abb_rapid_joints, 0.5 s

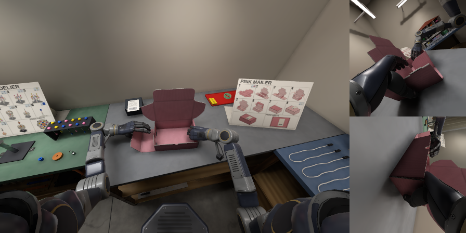R joints 48 15 -52 96 50 -67 -104, 519 -118 825, 67 2 -74, -4 100 -1, 4, tips 14 38 123, 20 56 125, 4 57 124, -12 58 121, -28 58 109. L joints 33 35 -13 50 88 -106 -98, 494 184 850, 7 -72 -70, -7 69 -72, 85, tips 15 3 125, 21 -97 126, 4 -97 126, -13 -98 122, -27 -94 107. Torso joints 562. Base. Head 0 47. Camera 111 2 1423, 68 0 -73, 0 -100 0
T_ROB_R: MoveAbsJ [48.1,15.1,-51.6,96.4,49.9,-66.6,-104.1], vmax, fine, tool0;
T_ROB_R: g_MoveTo 3.8;
T_ROB_R: Set_thumb [13.6,38.0,123.3];
T_ROB_R: Set_index [20.0,56.2,124.7];
T_ROB_R: Set_middle [4.2,57.4,124.1];
T_ROB_R: Set_ring [-12.2,57.9,121.0];
T_ROB_R: Set_little [-27.8,57.6,108.8];
T_ROB_L: MoveAbsJ [32.6,34.7,-12.8,49.9,88.1,-106.1,-98.3], vmax, fine, tool0;
T_ROB_L: g_MoveTo 85.4;
T_ROB_L: Set_thumb [15.1,3.3,124.7];
T_ROB_L: Set_index [21.0,-97.1,125.7];
T_ROB_L: Set_middle [3.6,-97.0,125.6];
T_ROB_L: Set_ring [-12.9,-97.8,121.9];
T_ROB_L: Set_little [-26.9,-94.1,107.3];
Set_torso [562.3];
Set_base [0.0,0.0,0.0];
Set_head [0.0,47.0];

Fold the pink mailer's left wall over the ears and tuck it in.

T_ROB_R: MoveAbsJ [49.2,13.2,-51.6,95.7,50.8,-65.2,-108.1], vmax, fine, tool0;
T_ROB_R: g_MoveTo 0.0;
T_ROB_R: Set_thumb [18.8,67.9,107.9];
T_ROB_R: Set_index [20.1,39.5,117.4];
T_ROB_R: Set_middle [4.4,51.6,121.6];
T_ROB_R: Set_ring [-11.8,55.6,120.1];
T_ROB_R: Set_little [-27.4,56.8,108.9];
T_ROB_L: MoveAbsJ [30.7,33.8,-11.1,56.9,91.2,-105.7,-91.3], vmax, fine, tool0;
T_ROB_L: g_MoveTo 96.0;
T_ROB_L: Set_thumb [14.9,12.3,122.6];
T_ROB_L: Set_index [21.1,-102.8,125.2];
T_ROB_L: Set_middle [3.5,-103.3,125.1];
T_ROB_L: Set_ring [-12.9,-104.1,121.9];
T_ROB_L: Set_little [-28.2,-102.6,103.2];
Set_base [0.2,0.0,0.0];
Set_head [-0.1,47.0];
